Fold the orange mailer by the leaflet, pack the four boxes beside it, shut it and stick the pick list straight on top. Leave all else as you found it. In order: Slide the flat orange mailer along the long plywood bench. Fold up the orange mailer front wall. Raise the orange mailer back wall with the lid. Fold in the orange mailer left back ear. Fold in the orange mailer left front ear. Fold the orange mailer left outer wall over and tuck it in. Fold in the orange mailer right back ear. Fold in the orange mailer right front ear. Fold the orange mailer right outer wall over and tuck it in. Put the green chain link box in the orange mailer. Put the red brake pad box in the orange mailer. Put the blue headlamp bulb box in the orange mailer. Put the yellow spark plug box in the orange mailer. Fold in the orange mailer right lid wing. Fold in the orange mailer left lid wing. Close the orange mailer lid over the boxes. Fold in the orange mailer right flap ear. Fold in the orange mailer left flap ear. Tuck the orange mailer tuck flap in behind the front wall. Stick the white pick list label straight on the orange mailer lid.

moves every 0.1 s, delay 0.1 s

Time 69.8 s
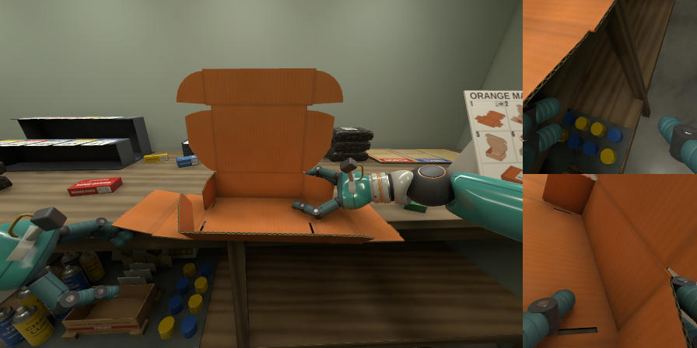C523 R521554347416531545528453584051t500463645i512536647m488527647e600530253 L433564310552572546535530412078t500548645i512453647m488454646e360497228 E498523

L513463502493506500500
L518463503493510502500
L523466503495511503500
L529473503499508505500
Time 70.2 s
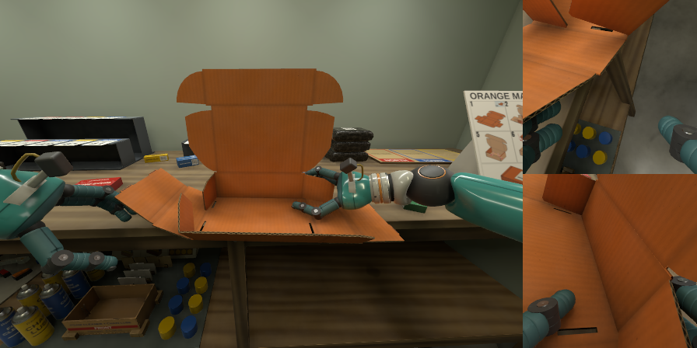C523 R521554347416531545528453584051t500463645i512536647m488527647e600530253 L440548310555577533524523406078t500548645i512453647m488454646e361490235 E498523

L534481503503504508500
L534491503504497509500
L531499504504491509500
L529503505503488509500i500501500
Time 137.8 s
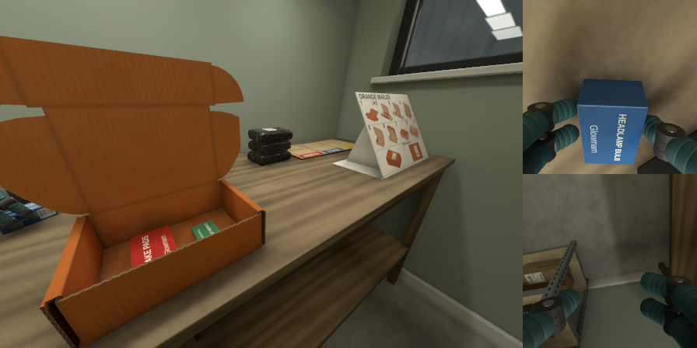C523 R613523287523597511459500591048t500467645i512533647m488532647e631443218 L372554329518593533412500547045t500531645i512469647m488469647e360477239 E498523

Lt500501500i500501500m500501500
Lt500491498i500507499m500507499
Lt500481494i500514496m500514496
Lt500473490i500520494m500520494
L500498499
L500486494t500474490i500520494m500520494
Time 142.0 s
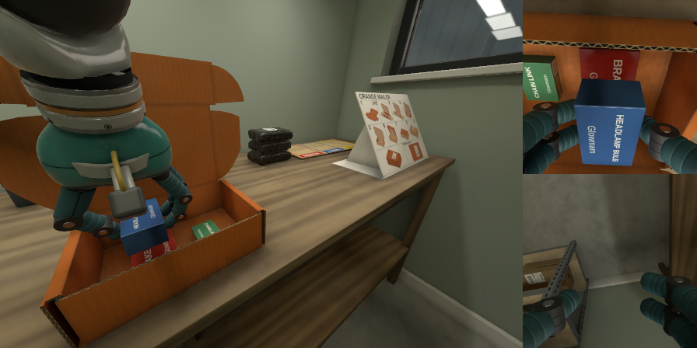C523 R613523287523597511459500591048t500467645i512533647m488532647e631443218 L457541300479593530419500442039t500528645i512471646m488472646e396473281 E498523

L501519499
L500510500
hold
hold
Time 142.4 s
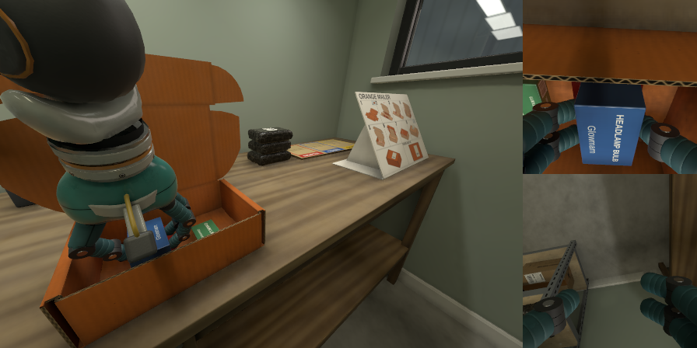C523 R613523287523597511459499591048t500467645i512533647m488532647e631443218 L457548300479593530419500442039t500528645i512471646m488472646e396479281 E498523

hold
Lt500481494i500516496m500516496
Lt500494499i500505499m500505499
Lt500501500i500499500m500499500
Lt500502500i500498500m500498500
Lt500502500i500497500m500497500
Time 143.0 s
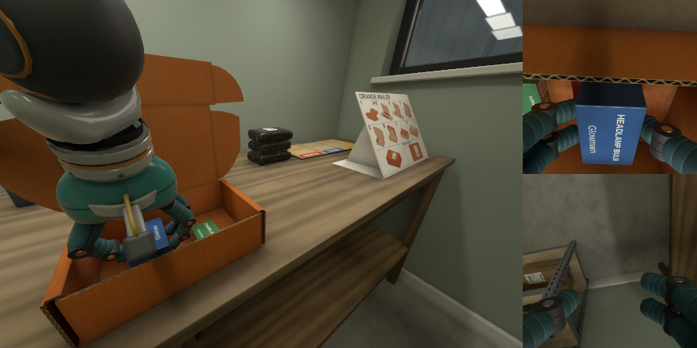C523 R613523287523597511459499591048t500467645i512533647m488532647e631443218 L457548300479593530419500442044t500531645i512470647m488470646e396479281 E498523

Lt500503500i500496500m500496500
Lt500506500i500495500m500495500
hold
hold
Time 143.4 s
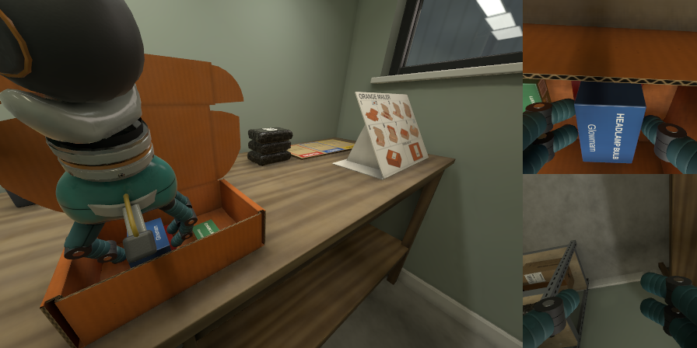C523 R613523287523597511459499591048t500467645i512533647m488532647e631443218 L457548300479593530419500442053t500536645i512465647m488465646e396479281 E498523

hold
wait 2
L500498500
L500485500
L500470500
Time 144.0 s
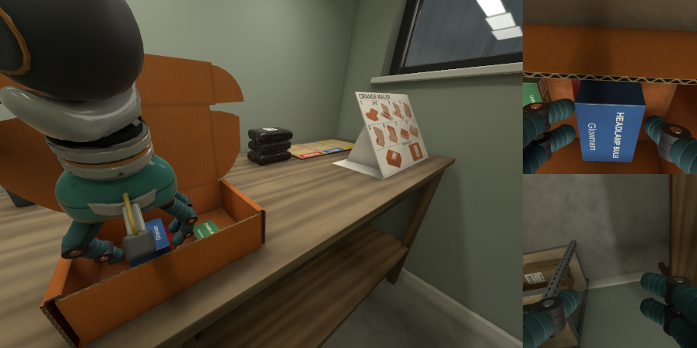C523 R613523287523597511459500591048t500467645i512533647m488532647e631443218 L457545300479593530418500442055t500537645i512464646m488464646e396478281 E498523

L497459498499498500500e497472499
L493454494498496500500e494468496
L483456486495491500500
L474462479492486500500
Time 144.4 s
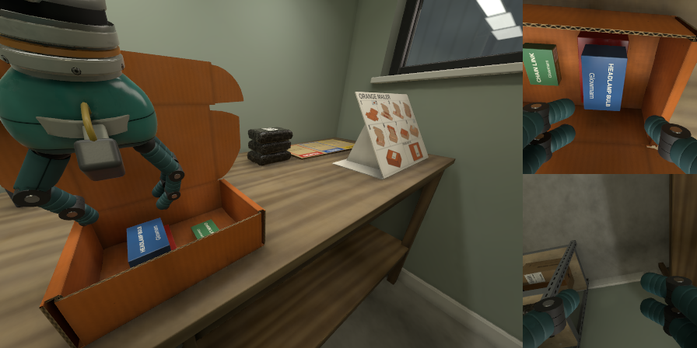C523 R613523287523597511459499591048t500467645i512533647m488532647e630443218 L454528298478593528421499439055t500537645i512464646m488464646e394468280 E498523

L470467476491483499500
L469467475491483499500e476471474
L469467475491483499500e476466469
L469468475491482499500
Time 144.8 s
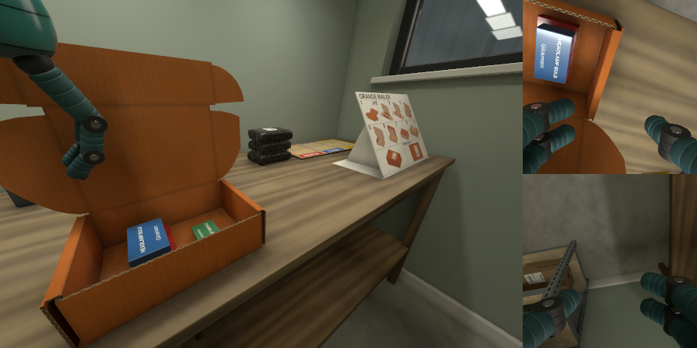C523 R613523287523597511459499591048t500467645i512533647m488532647e631443217 L440512286474596508440491420055t500537645i512464646m488464646e381453267 E498523

L466471476491482499500
L463474478492482498500
L459480481494482497500
L455487484495482496500
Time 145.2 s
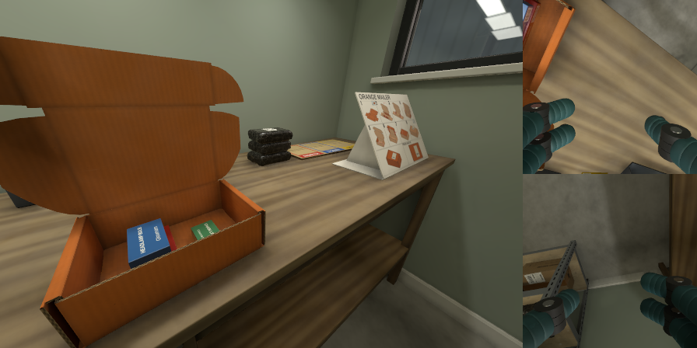C523 R613523287523597511459499591048t500467645i512533647m488532647e631443218 L424500276478597491463483409055t500537645i512464646m488464646e369447249 E498523

L450496487498482495500
L447502491500482495500
L446507496502482495500
L447511501503482496500
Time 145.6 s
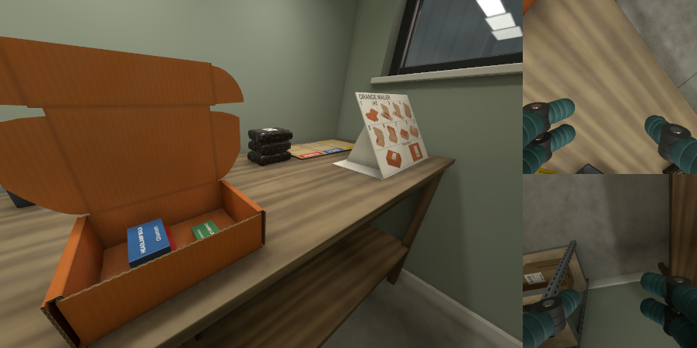C523 R613523287523597511459499591048t500467645i512533647m488532647e631443218 L402501272490598485488484402055t500537645i512464646m488464646e361446222 E498523

L450514508504482498500
L453517515504482500500
L458519523504483502500
L462520530505483504500
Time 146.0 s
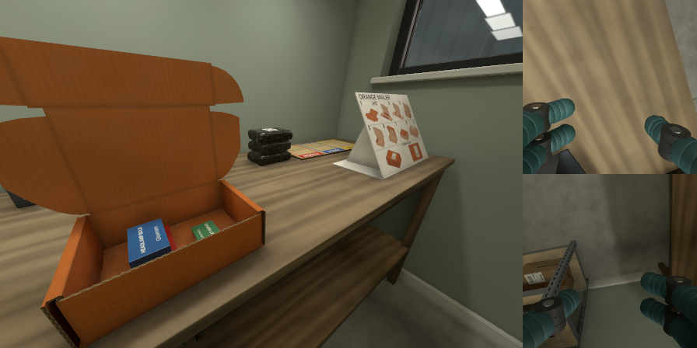C523 R613523287523597511459499591048t500467645i512533647m488532647e631443218 L383507277496599488512489401055t500537645i512464646m488464646e360446214 E498523

L466521536505482505500
L468522538505483505500
L469523539505483506500
L470523539505483506500
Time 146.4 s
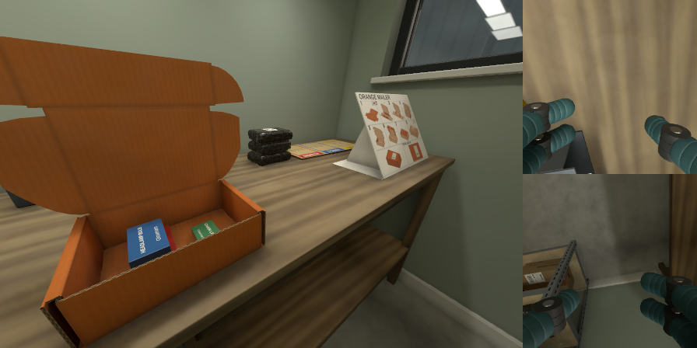C523 R613523287523597511459499591048t500467645i512533647m488532647e631443218 L366517295491599494541498409055t500537645i512464646m488464646e360451225 E498523

L470522539506483506500
L470522539506483506500e505514532
L470523540505483506500e508516535
L471522541505483506500e511518538
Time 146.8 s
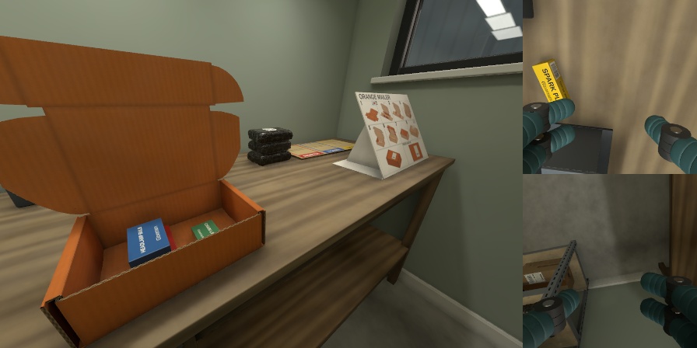C523 R613523287523597511459500591048t500467645i512533647m488532647e631443218 L352527312485599497563508423055t500537645i512464646m488464646e362458239 E498523

L470522540505483506500
L473521537505484506500
L484514524504490504500
hold
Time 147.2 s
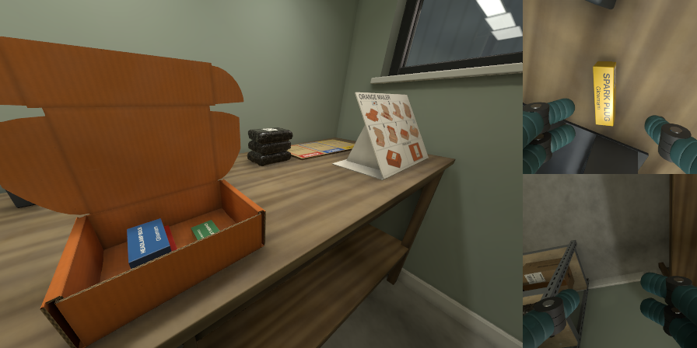C523 R613523287523597511459500591048t500467645i512533647m488532647e631443217 L340535325479598499578516439055t500537645i512464646m488464646e368466253 E498523

hold
hold
hold
hold
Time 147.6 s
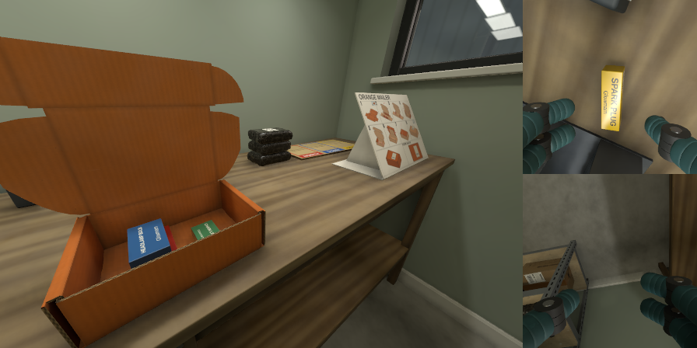C523 R613523287523597511459499591048t500467645i512533647m488532647e631443218 L341535326478598500578517439055t500537645i512464646m488464646e368466254 E498523

L501500502
L501500502
hold
hold
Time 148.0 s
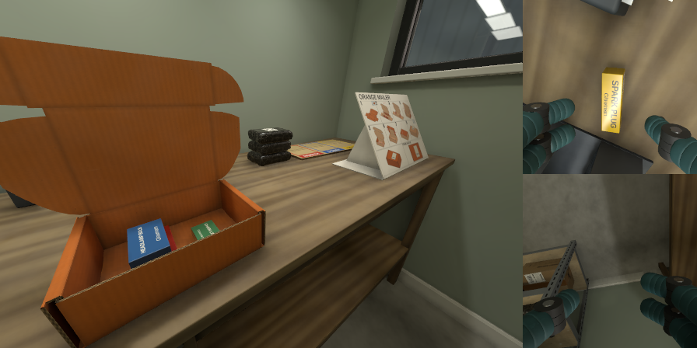C523 R613523287523597511459499591048t500467645i512533647m488532647e631443218 L341535327478598500577517439055t500537645i512464646m488464646e368466254 E498523

L495512497t500496500i500504500m500504500
L490523494500499500500t500495500i500505500m500505500
L489527493i500505500
L491525495t500496500i500505500m500505500
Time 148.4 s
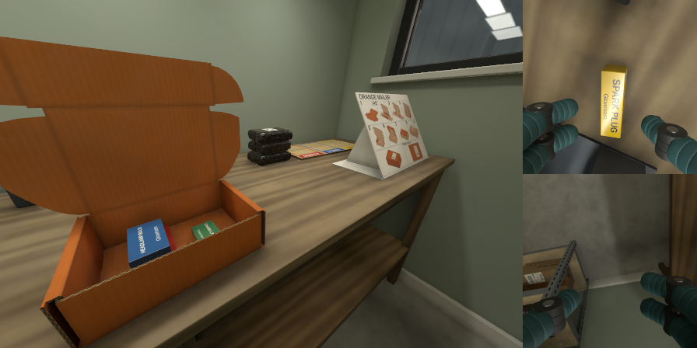C523 R613523287523597511459500591048t500467645i512533647m488532647e631443218 L338543325478598500578517440047t500533645i512468647m488468646e368470254 E498523

L493524496t500496500i500505500m500505500
L494523497t500496500i500505500m500505500
L496521498t500496500i500505500m500505500
L499518499t500496500i500505500m500505500
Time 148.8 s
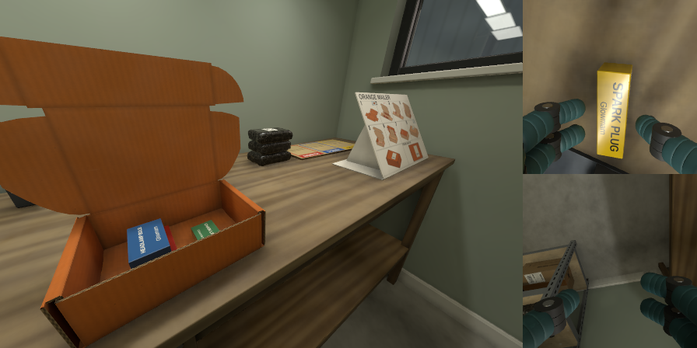C523 R613523287523597511459499591048t500467645i512533647m488532647e631443218 L335553323478598500578517440037t500528645i512474647m488474646e368475255 E498523

L500510500t500496500i500505500m500505500
L500503500t500496500i500505500m500504500
Lt500496500i500505500m500504500
Lt500496500i500505500m500504500
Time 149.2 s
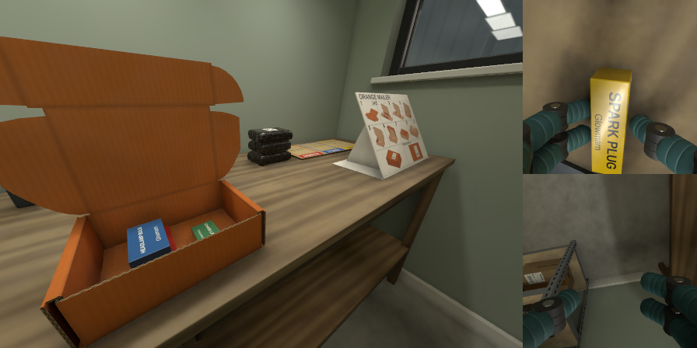C523 R613523287523597511459499591048t500467645i512533647m488532647e631443218 L335556323478598500578517440027t500523645i512480647m488479646e368476255 E498523

Lt500496500i500505500m500504500
Lt500501500i500501500m500505500
Lt500492497i500507497m500506498
Lt500482493i500514495m500512495
Lt500474488i500519492m500517492
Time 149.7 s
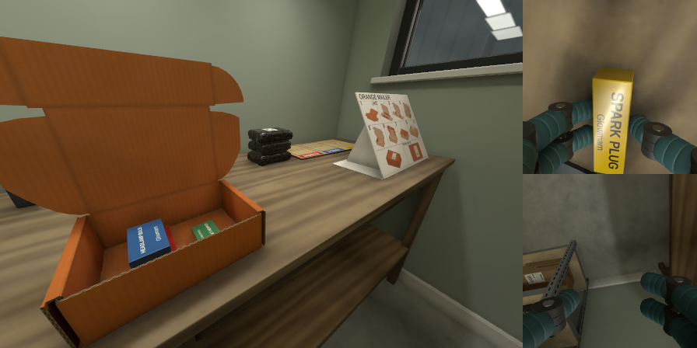C523 R613523287523597511459500591048t500467645i512533647m488532647e631443218 L335556323478598500578517440021t500521645i512483646m488483646e368476255 E498523

L501497500t500476489m500517493
L503482496t500476489
L506467492500501500500e491475486
L513462488500505500500
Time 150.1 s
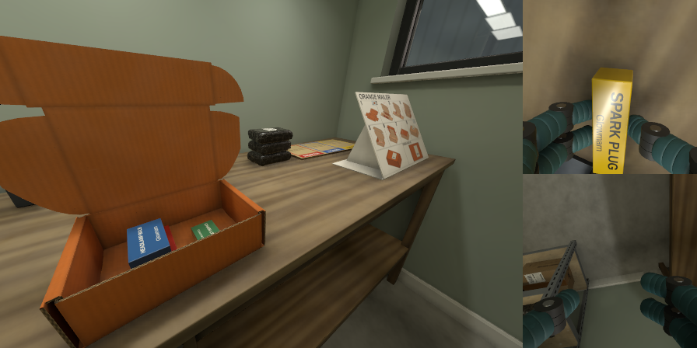C523 R613523287523597511459499591048t500467645i512533647m488532647e631443217 L336548322478597500578518439020t500520644i512483646m488483646e366471251 E498523

L521466486500510500500
L525474485499515500500
L527482485499517499500
L527487486500518499500
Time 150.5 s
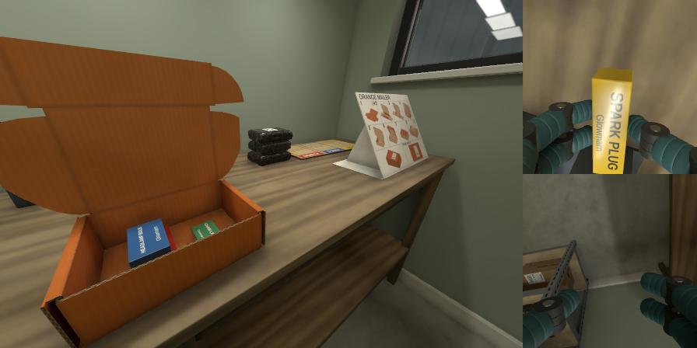C523 R613523287523597511459499591048t500467645i512533647m488532647e631443218 L347536315478597504564518425020t500520644i512483646m488483646e362461240 E498523

L527488486500518499500
L527488485499518500500
L528488486499518500500
L528488486500517499500
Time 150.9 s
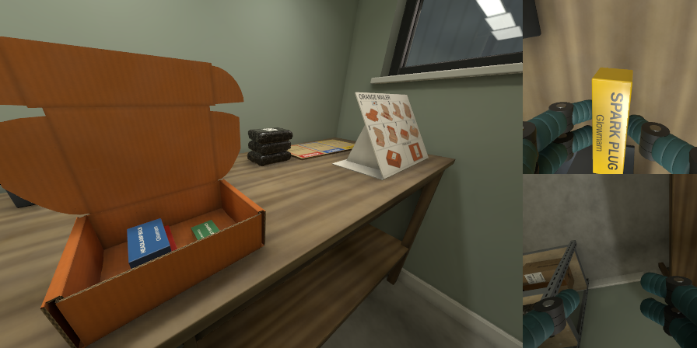C523 R613523287523597511459499591048t500467645i512533647m488532647e631443218 L359531309479597510541518410020t500520644i512483646m488483646e360456231 E498523

L527489486500517499500
L527489486499518499500
L525489487499517500500
L515493492500510500500
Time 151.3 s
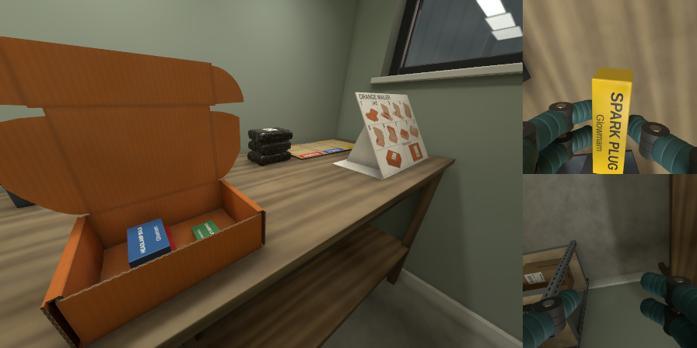C523 R613523287523597511459499591048t500467645i512533647m488532647e631443218 L369527303483597514519517403020t500520644i512483646m488483646e359453226 E498523

L505498497
hold
L500500500499500499500
hold
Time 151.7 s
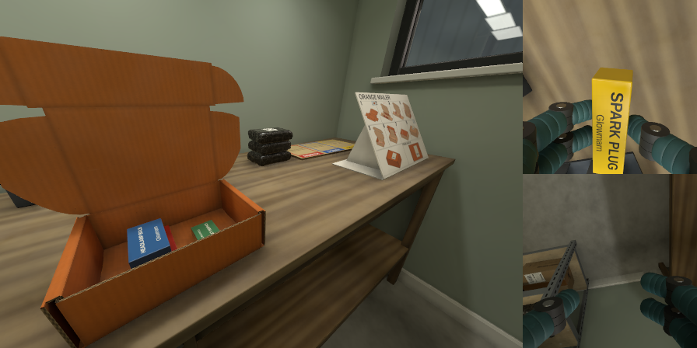C523 R613523287523597511459500591048t500467645i512533647m488532647e631443218 L372526302484598515513517402020t500520644i512483646m488483646e359451223 E498523

L500500500500500500500
hold
L500500500 B500499501
B500497507
B500492519
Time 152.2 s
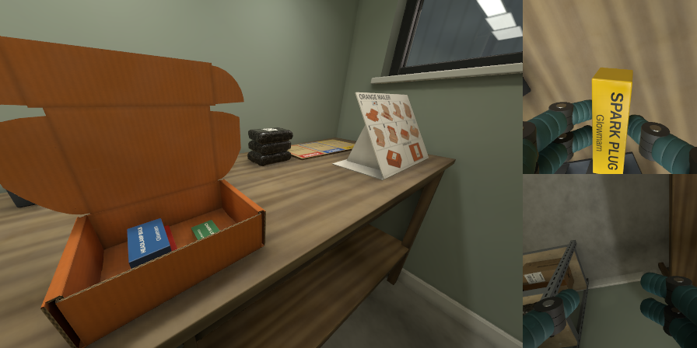C523 R613523287523597511459500591048t500467645i512533647m488532647e631443218 L372526302484598515513517402020t500520644i512483646m488483646e359451224 E498523

B501485534
B502479547
B502474557
B503471564
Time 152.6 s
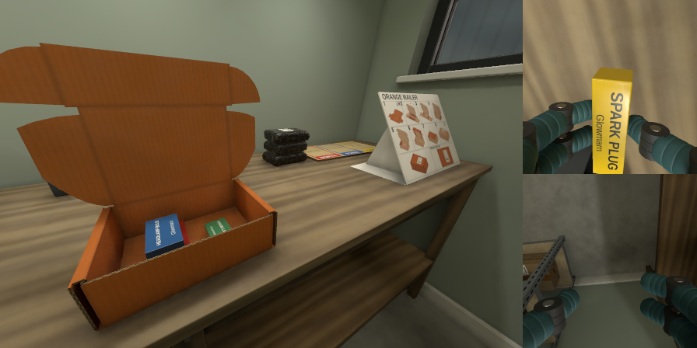C523 R613523287523597511459500591048t500467645i512533647m488532647e631443218 L372526302484598515513517402020t500520644i512483646m488483646e359451224 E498523

B503469570
B503468573
B503468574
B503469571
